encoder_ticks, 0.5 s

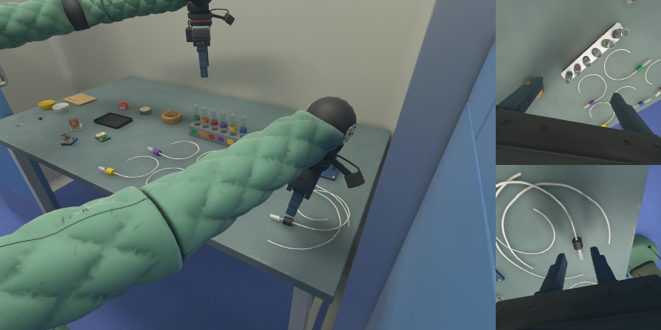R joints 82 10 -82 51 -89 94 -108, 983 22 72, -17 11 -98, -52 -85 0, 39. L joints 97 64 -87 96 94 -98 33, 788 479 246, 0 0 -100, 0 -100 0, 110. Torso joints 603. Camera 840 -435 495, 7 82 -56, 100 -9 -1
2986,2163,1118,2632,1034,3115,823,39,3148,2774,1059,3144,3113,929,2422,110,603

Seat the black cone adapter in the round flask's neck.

2963,2161,1111,2634,1026,3091,832,39,3148,2774,1059,3144,3113,929,2422,110,603
